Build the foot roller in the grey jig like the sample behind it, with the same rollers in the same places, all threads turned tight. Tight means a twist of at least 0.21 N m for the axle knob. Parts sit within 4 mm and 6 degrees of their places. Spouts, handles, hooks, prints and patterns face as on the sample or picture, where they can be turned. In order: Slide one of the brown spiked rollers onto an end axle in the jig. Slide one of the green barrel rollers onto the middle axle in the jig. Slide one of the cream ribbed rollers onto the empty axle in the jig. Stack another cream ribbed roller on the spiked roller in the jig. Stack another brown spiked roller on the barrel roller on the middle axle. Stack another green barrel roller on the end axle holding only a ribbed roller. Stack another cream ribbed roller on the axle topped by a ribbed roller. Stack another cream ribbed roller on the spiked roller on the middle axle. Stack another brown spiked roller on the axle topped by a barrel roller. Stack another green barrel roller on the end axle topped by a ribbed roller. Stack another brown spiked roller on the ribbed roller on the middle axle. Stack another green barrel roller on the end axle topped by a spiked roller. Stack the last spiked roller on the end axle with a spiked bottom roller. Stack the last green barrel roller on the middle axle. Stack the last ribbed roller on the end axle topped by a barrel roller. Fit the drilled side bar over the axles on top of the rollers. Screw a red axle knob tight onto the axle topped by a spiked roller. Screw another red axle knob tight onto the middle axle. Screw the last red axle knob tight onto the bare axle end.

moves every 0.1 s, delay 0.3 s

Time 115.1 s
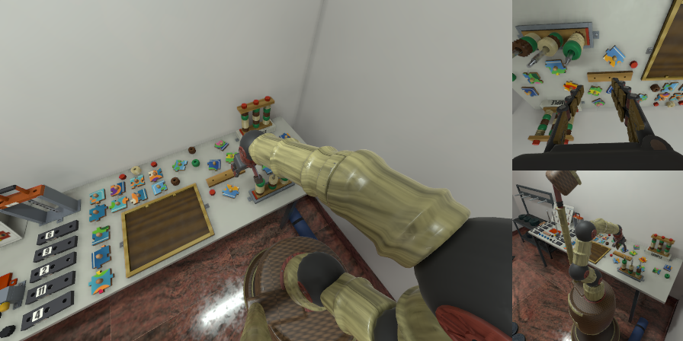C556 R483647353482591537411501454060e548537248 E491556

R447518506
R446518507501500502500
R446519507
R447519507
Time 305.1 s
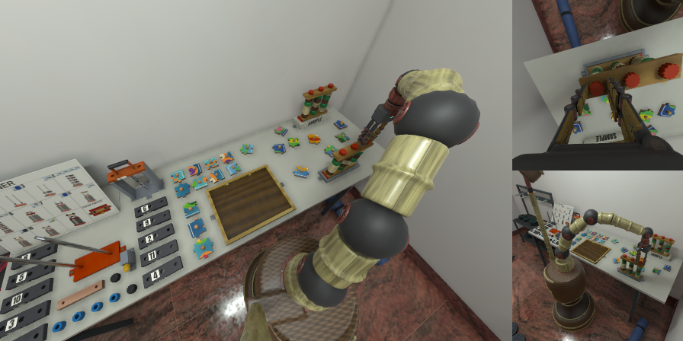C557 R634648398500600501407500464042e580551312 E491556

R500498499500444500500
R499498499500443500500
R499498498500443500482
R499498499500444500500
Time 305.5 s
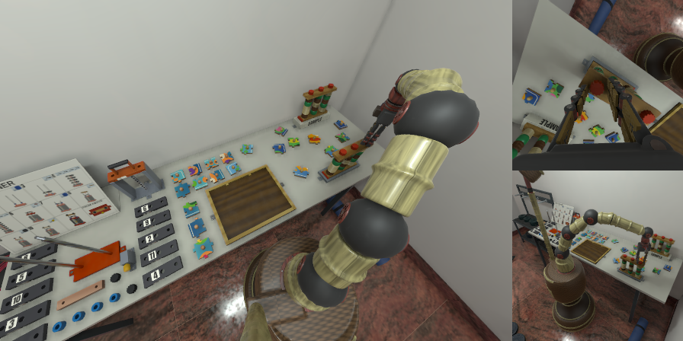C557 R634648398500600500463500407042e580551312 E491556

R499498499500447500500
R499498499500466500500
R499498498500487500500
hold
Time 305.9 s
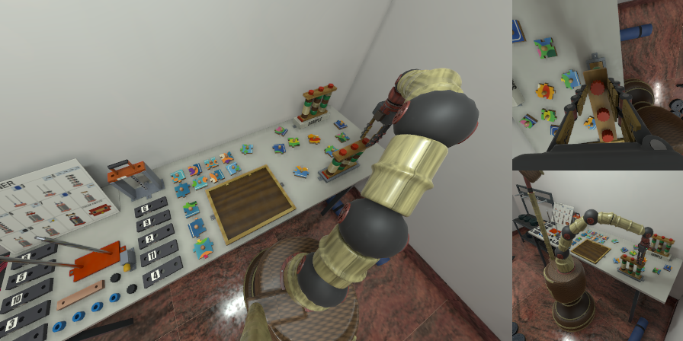C557 R634648398500600500542500409042e580551312 E491556

hold
hold
hold
R499498499500523500490
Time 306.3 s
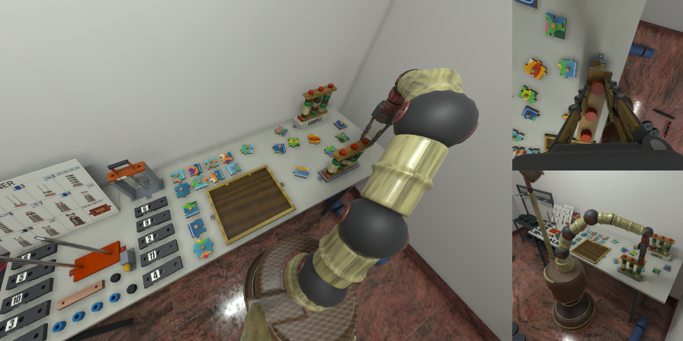C557 R634648398500600500568500426031e580551312 E491556

R499498499500545500500
R499498499501556499500
R499498499501557499500
R499498499500557500500
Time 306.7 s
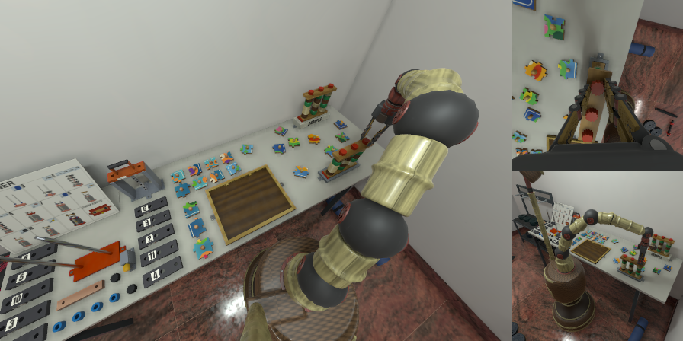C557 R634648398500600500559500419030e580551312 E491556

R499498499501557501500
R499498498501557500500
R499498498501557500500
R498498498501557500500
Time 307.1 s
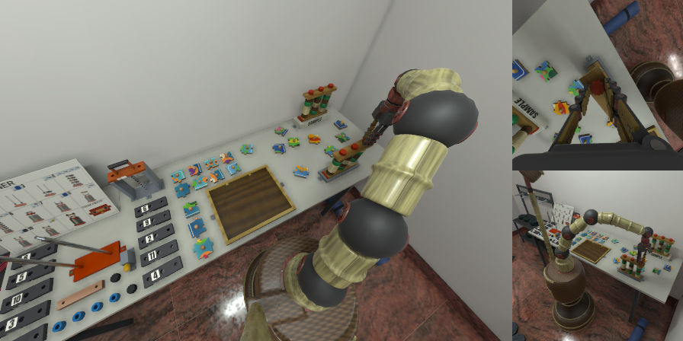C557 R634648398501600500482500402030e580552312 E491556

R498498498501557499500
R498498498501557499500
R498499498501557499500
R498499498501557499500
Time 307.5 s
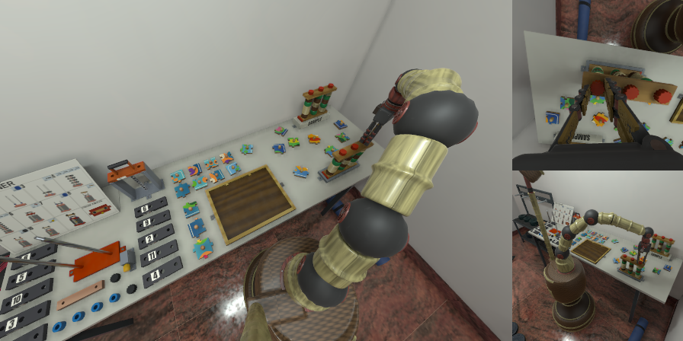C557 R634648398500600500416500446030e580552312 E491556

R498499498501557499500
R498499498501557499500
R497499498500557499500
R497499498500557500500
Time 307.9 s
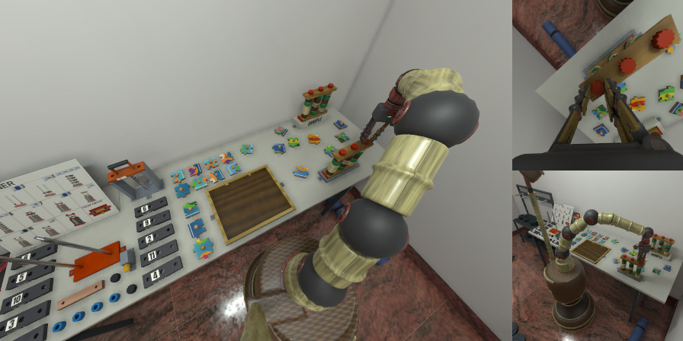C557 R634648398500600501403500525030e580551312 E491556

R497499498500557500500
R497499498500557500500
R497498498500557500500
R497498499500557500500
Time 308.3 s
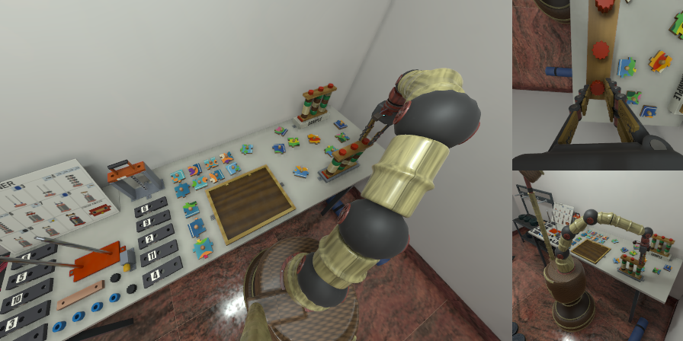C557 R634648398501600502453499588030e579551311 E491556

R497498499500557500500
R497499499500557501500
R497498498501557501500
R497498498501557500500
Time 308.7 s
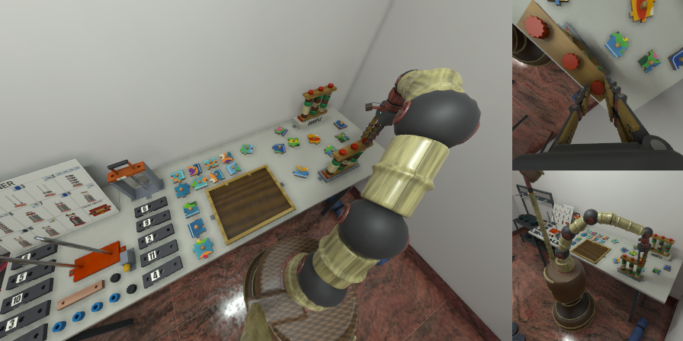C557 R634648398501600501532499595030e579551311 E491556

R498498499501557500512
R498498499501557500500
R498498499501553500500
R498498499501532500500
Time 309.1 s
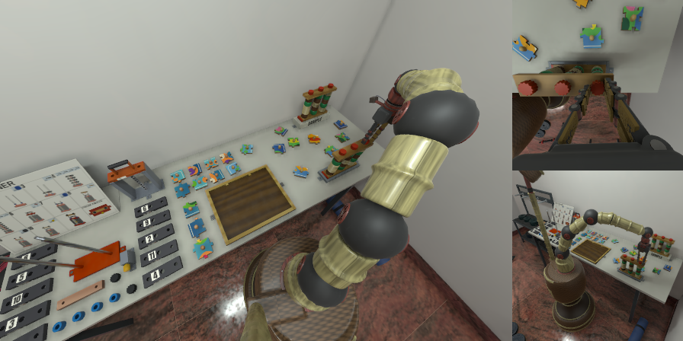C557 R634648398501600500591499541030e579551312 E491556

R498498499500507500500
R499498499500477500500
R501498499500456500500
R500498498500445500500
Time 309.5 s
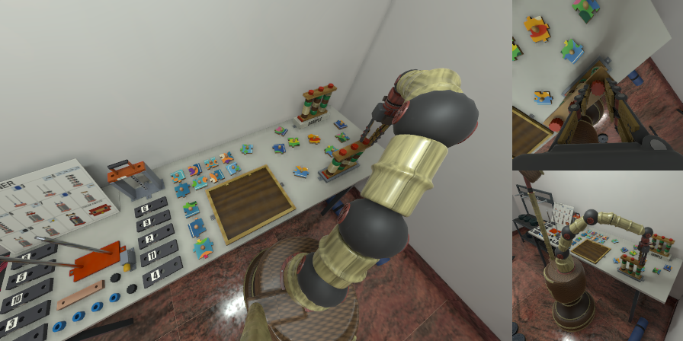C557 R634648398501600500597499474033e580551312 E491556

R499498498500443500500
R499498499500443500500
R499498499500444500500
R499498499500444500500
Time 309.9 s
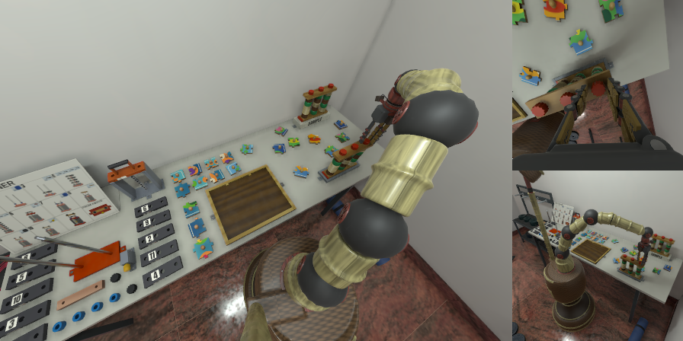C557 R634649398501600500597499525042e580551312 E491556

R499498499500443500500
R499498499500443500500
R499498499500443500500
R499498499500444500500
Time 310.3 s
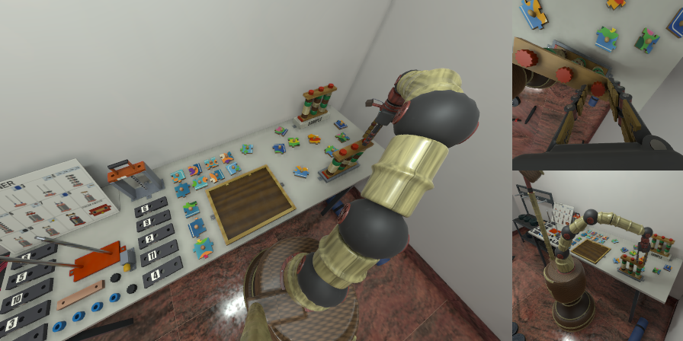C557 R634648398501600501549499587042e580551311 E491556

R500498499500444500500
R500498498500443499500
R499498498500443499500
R498497499499444500500
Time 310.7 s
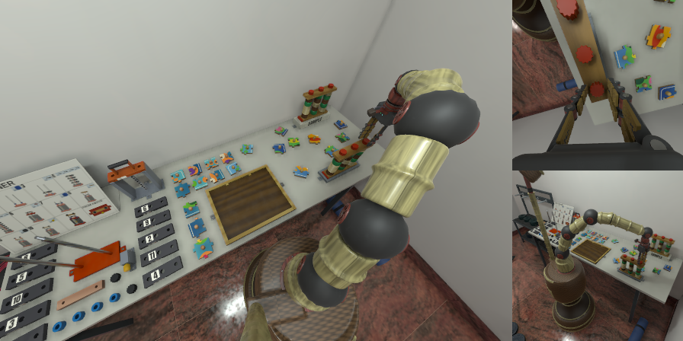C557 R634648398500600501469499595042e580551311 E491556

R499498499499444500500
R500498499500443500500
R499498499500443500500
R499497499500443500500
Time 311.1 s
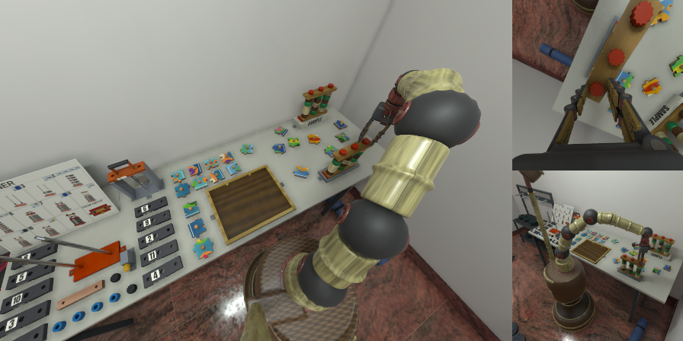C557 R634648398500600501410500543042e580551312 E491556

R499498499500444500500
R499498499500444500500
R499498499500443499500
R499498499500443499500
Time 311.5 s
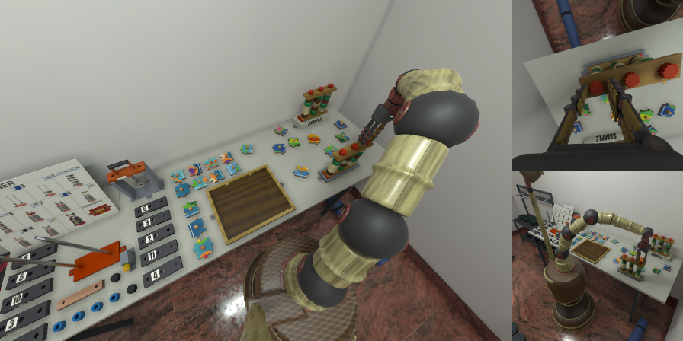C557 R634648398500600501407500463042e580551312 E491556

R499498498500444500500
R499498498500444500500
R500498499500443500475
R499498499500443500500
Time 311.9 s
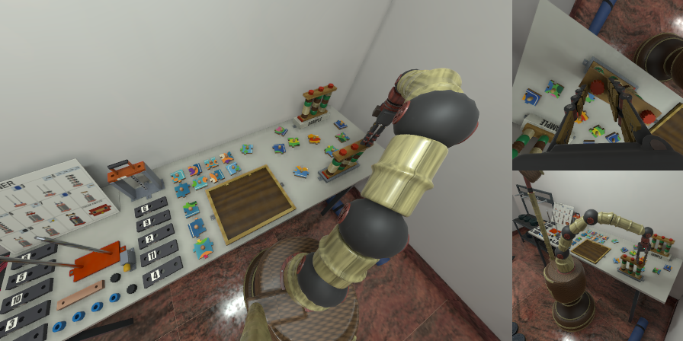C557 R634648398501600500463501407042e580551312 E491556

R499498499500447500500
R499498499500466500500
hold
R499498499
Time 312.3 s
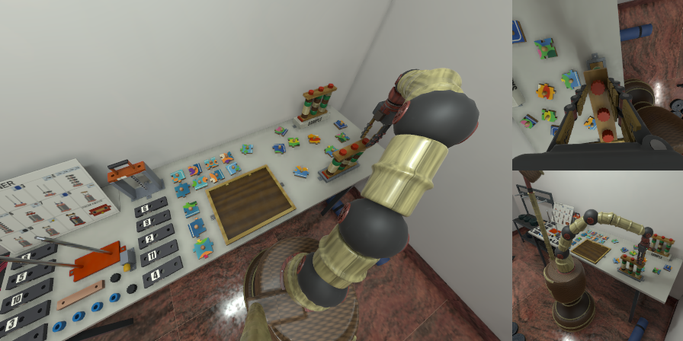C557 R634648398500600500542500409041e580551312 E491556

hold
hold
hold
R499498499500521500500
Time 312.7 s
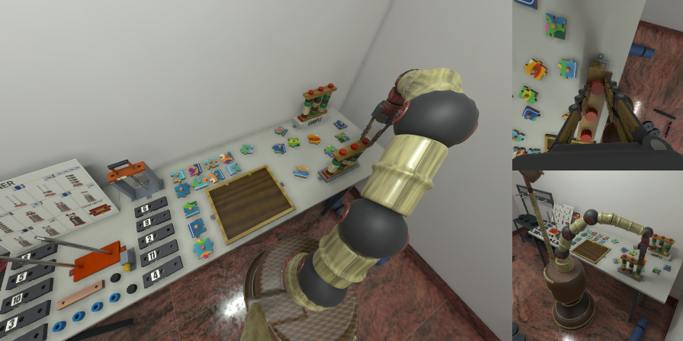C557 R634648398500600500567500426030e580551312 E491556

R499498499500543500500
R499498499500554500500
R499498499500554500500
R499498498500554500500
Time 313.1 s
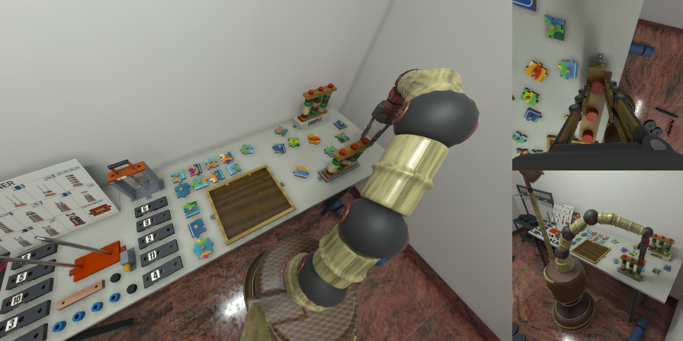C557 R634648398500600500559500419030e580551312 E491556

R499498498500555500500
R499498498500555500500
R499498498500554500500
R499498498500554500500
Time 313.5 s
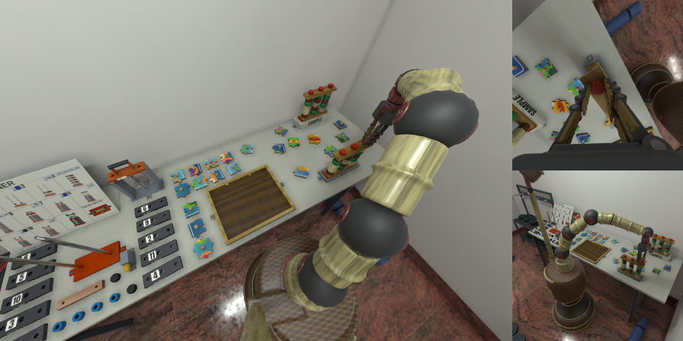C557 R634648398500600500486500401029e580551312 E491556

R498498498501555499500
R498498498501555499500
R498498498500554500500
R498499498500554500500
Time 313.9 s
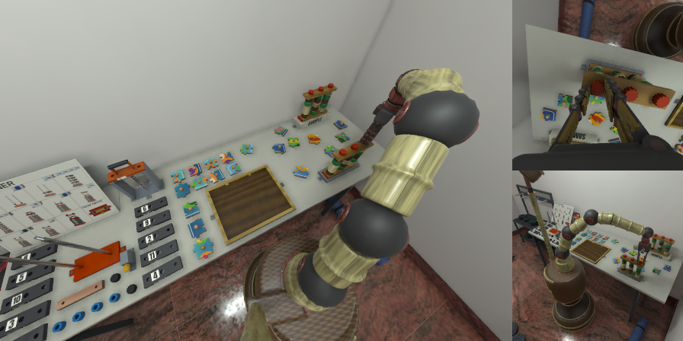C557 R634648398500600501420500440029e580551312 E491556

R498499498500555500500
R497498498500555499500
R497498498500554499500
R497499498500554500500
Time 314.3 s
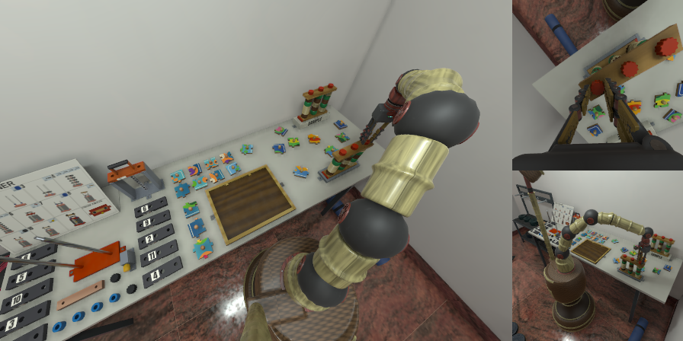C557 R634648398500600501401500514029e580551311 E491556

R498499498500553500500
R497499498500543500500
R497499498500532500500
R496498498500526500500
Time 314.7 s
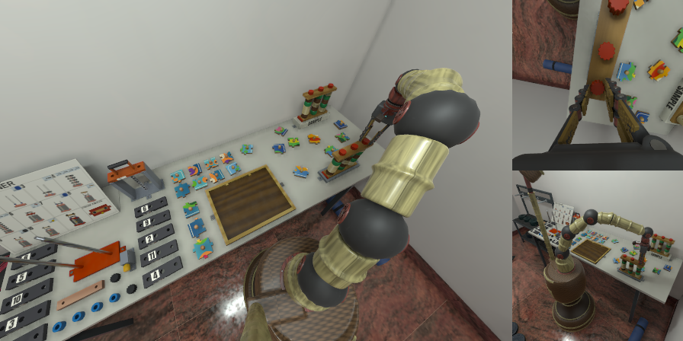C557 R634648398501600501440499580029e580551311 E491556

R497499498500525500500
R497499499500525500500
R497499499500526500500
R497499499500526500500
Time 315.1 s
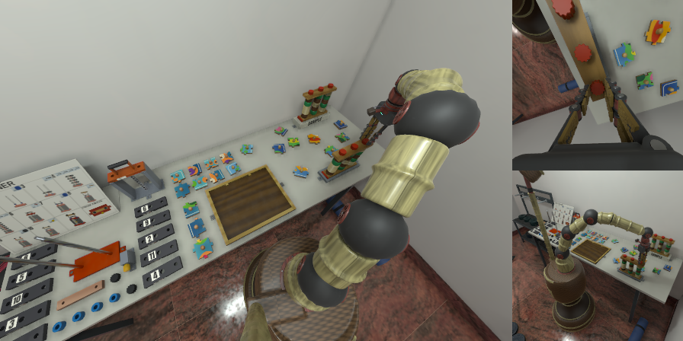C557 R634648398501600501489499599029e579551311 E491556

R497499498500525500500
R497499498500525501500
R499498499500497500500
hold
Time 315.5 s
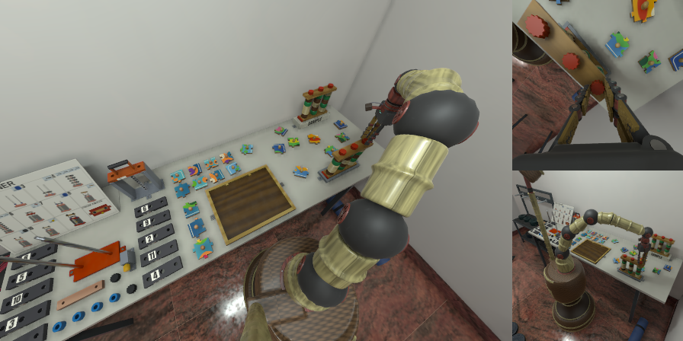C557 R634648398502600501526499597030e579551312 E491556

hold
hold
hold
R499498499500511500500
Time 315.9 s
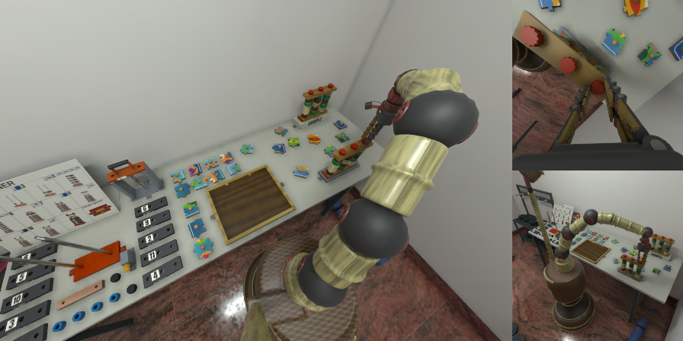C557 R635648398502600501533499595029e580551312 E491556

R499498499500520500500
R499498499500517500500
hold
hold
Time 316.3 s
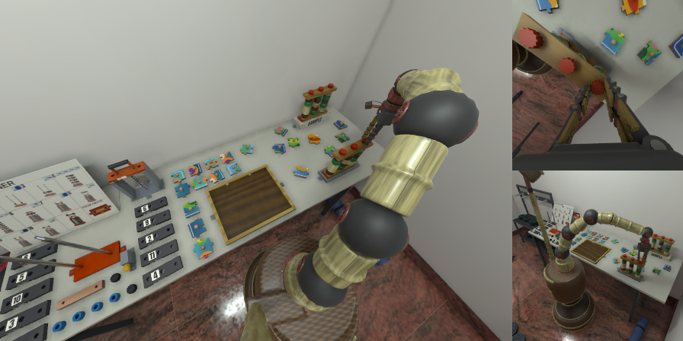C557 R635648398502600500541499591029e580551312 E491556

hold
R499498499500503500517
hold
hold
hold
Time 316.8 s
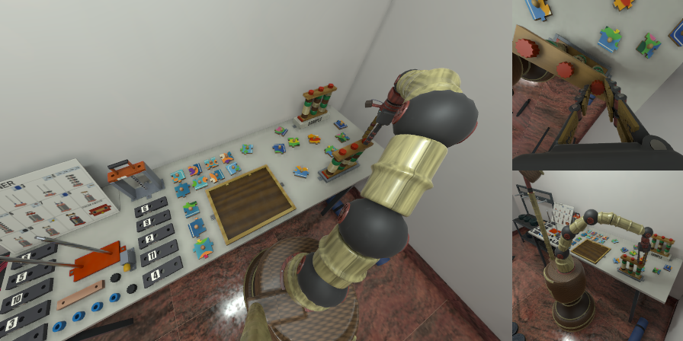C557 R635648398502600500548499587029e580551312 E491556

hold
hold
hold
hold
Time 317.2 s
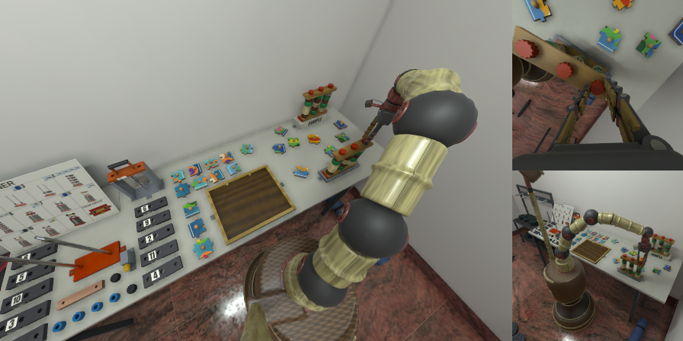C557 R635649398502600500550499587040e580552312 E491556

hold
hold
hold
R499485498
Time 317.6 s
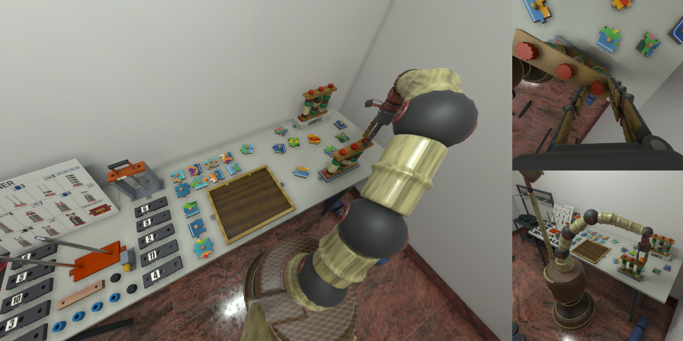C557 R635648398502600500551499586047e580551312 E491556

R500470498
R502454496
R503449491
R507450485
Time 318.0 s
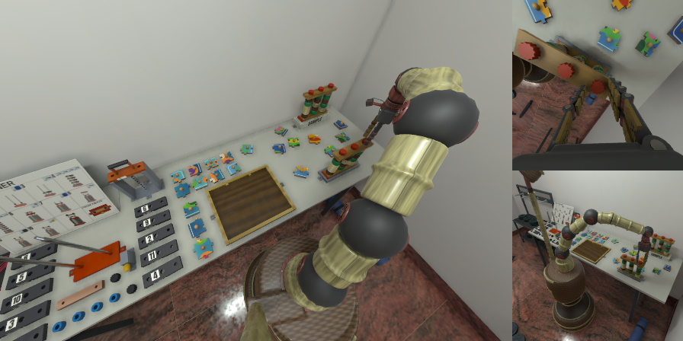C557 R635645398502600500551499586047e579551311 E491556

R509458480
R508469482
R505480488
R502489493500500500500
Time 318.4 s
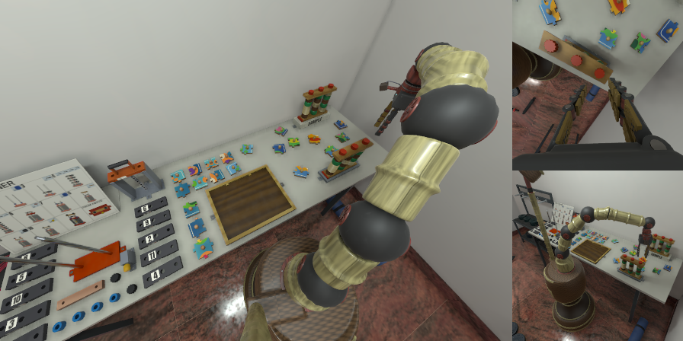C557 R637626394502600500551499586047e578546307 E491556

R501494496
R500496497
hold
hold
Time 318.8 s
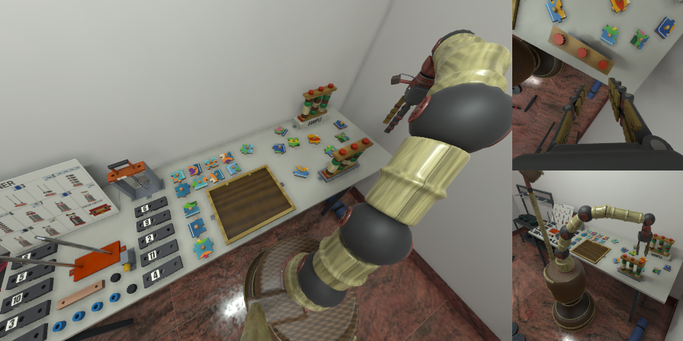C557 R639619390502600501551498586047e578544303 E491556

hold
hold
hold
hold
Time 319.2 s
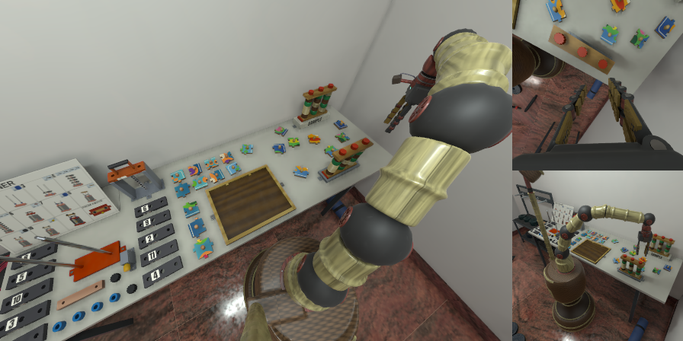C557 R639618389502600501551499586047e578543303 E491556

hold
hold
hold
hold
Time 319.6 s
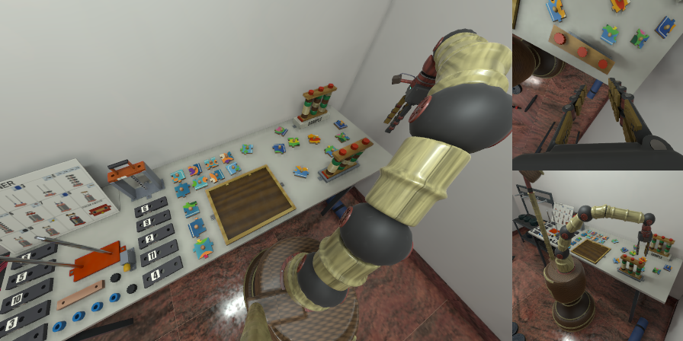C557 R639618389502600501551499586047e578543303 E491556

hold
